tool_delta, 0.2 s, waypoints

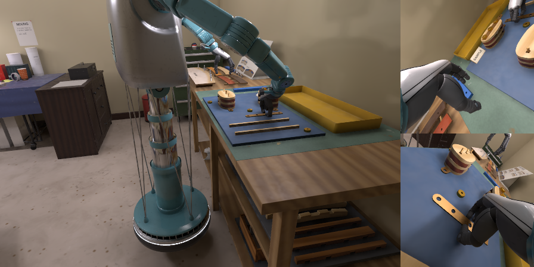R 281 399 1045, 0 100 1, -15 -1 99, 10, tips 17 27 106, 18 60 107, 6 44 72. L 124 265 1445, 0 100 0, -98 0 18, 63, tips 15 -7 124, 22 -86 126, 4 -85 126. Base. Camera 1266, -2 41 91, 100 5 0

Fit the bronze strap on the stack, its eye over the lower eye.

R501497503501500500496t500501499i501495499m500500499 L500500500500500500501t500501500i500500500m500500500 B500500500
